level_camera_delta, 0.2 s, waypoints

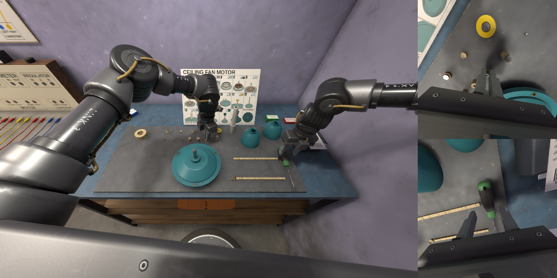R 350 509 352, 0 100 0, 100 0 -3, 50. L -8 545 475, 0 100 0, 50 0 -87, 8. Base. Head 6 50. Camera 587, 0 77 64, 100 0 0

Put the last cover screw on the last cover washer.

R500500500 L505473488500500500492 B500500500
